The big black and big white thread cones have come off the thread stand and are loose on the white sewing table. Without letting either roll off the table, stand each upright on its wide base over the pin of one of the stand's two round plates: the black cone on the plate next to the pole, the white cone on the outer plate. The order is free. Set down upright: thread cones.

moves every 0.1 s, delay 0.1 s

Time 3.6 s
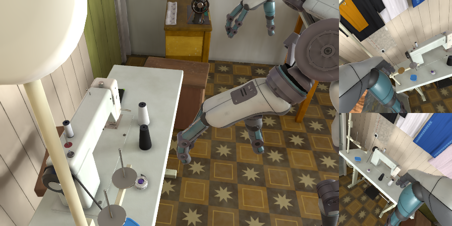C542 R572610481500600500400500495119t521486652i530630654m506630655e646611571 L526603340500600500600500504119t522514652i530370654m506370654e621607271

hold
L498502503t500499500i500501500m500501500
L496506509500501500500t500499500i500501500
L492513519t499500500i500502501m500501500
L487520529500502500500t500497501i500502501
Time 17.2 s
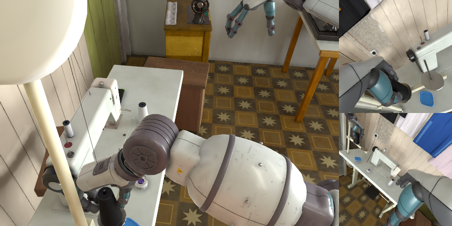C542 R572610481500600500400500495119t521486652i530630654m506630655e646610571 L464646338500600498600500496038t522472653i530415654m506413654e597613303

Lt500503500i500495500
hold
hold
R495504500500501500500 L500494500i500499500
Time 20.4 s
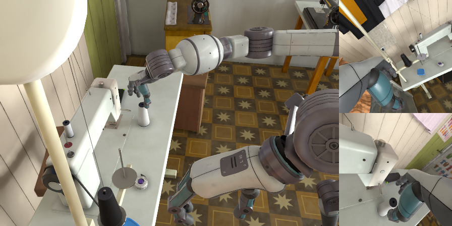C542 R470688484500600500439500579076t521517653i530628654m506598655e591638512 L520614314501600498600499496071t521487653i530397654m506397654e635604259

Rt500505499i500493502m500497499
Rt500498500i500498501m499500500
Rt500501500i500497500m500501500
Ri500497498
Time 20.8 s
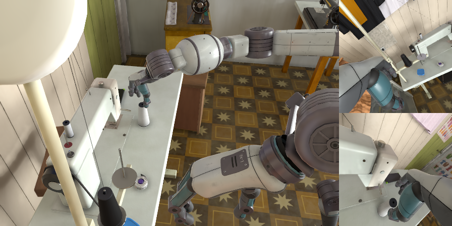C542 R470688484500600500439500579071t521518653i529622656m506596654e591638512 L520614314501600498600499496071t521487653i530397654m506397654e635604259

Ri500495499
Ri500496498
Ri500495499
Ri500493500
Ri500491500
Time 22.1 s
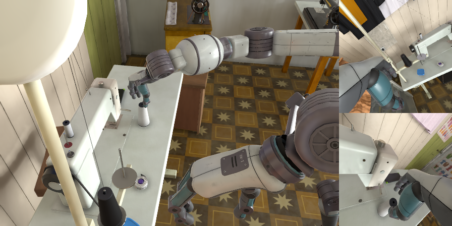C542 R470689484500600500439500579056t521522653i529599655m506596654e591638512 L520614314501600498600499496071t521487653i530397654m506397654e635604259

R501528502t500502500i501498500m500498500
R501530501i500495500m500497500
R500528500t500502500i500495500m500496500
R500522500t500503500i500498500m500499500
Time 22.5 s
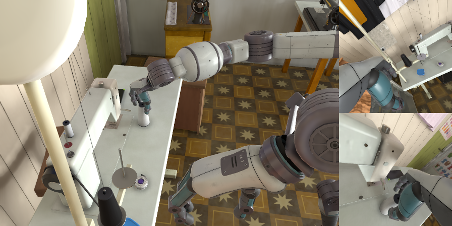C542 R470699484500600500439500579055t521521653i530597655m506596654e592642511 L520614314501600498600499496071t521487653i530397654m506397654e635604259

R500513500t501510499i500495499m500498500
Rt500501500i500497500m500499500
R500502500t500498500i500499500
hold
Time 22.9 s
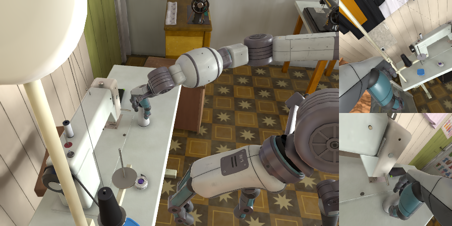C542 R470706484500600500439500579045t522528653i530592654m506593654e593645510 L520614314501600498600499496071t521487653i530397654m506397654e635604259

hold
Rt500502500i500497500m500498500
Rt500505500i500495500m500495500
Ri500495500
Rt500504500i500495500m500495500
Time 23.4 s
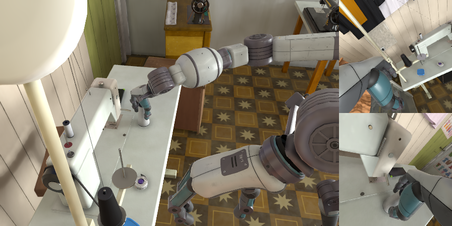C542 R470706484500600500439500579045t522525653i530590655m506591654e592645510 L520614314501600498600499496071t521487653i530397654m506397654e635604259

Rt500504500i500495500m500496500
Ri500495500m500495500
Rt500499500i500495500m500500501
Ri500495500m500501500
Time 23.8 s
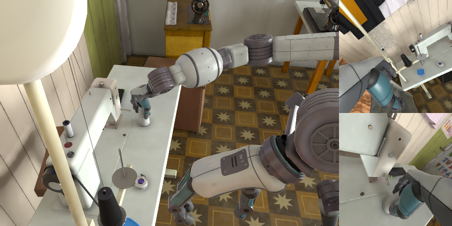C542 R470706484500600500439500579036t522529653i530584655m506586654e592645510 L520614314501600498600499496071t521487653i530397654m506397654e635604259

Rt500504499i500498499m500498499
Rt501512498i500496499m500496499
R500499500t501513498i500496499m500496499
R500495500t501510499
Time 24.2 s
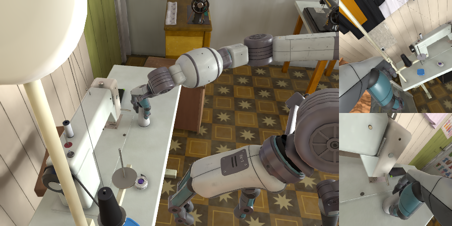C542 R470706484500600500439500579035t522529653i530582655m506585654e592645510 L520614314501600498600499496071t521487653i530397654m506397654e635604259

R500489500t500510498i500493498m500496499
R501478500t500511498i499492498
R502470500
R503466499t501514497i499491498m500494498
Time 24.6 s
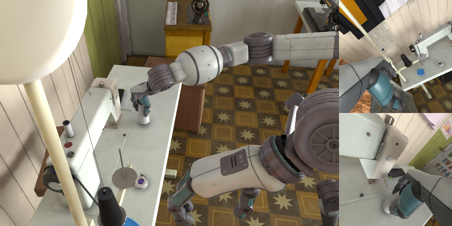C542 R470701484500600500439500579033t521530653i530582655m506585655e592643511 L520614314501600498600499496071t521487653i530397654m506397654e635604259

R504469499t502516496i500489497m500493498
R502477500t502517496i500488497e499494502
R501486501t502518496m501493498
hold
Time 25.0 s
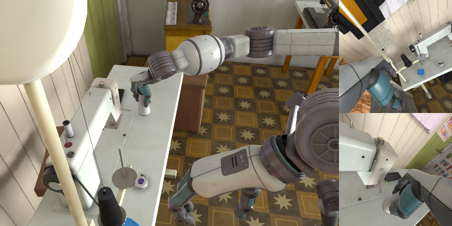C542 R472688484500600500439499579032t521531653i530582655m505585654e592638514 L520614314501600498600499496071t521487653i530397654m506397654e635604259

R500498500
hold
hold
R500495495500498500500
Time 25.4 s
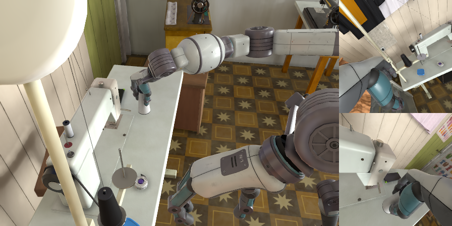C542 R472687484500600500439500579032t521531653i530581655m506585654e592638514 L520614314501600498600499496071t521487653i530397654m506397654e635604259

R499488490500496500500
R497477481500493500500
R496469474500490500500
R496461468500487500500
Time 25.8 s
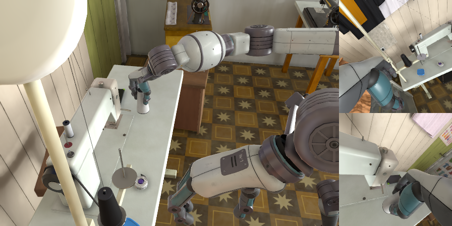C542 R471680478500600500433500574032t521531653i530581655m506585654e591636513 L520614314501600498600499496071t521487653i530397654m506397654e635604259

R496459464500486500500
R496458463500486500500
R496459463500486500500
R495460462500486500500
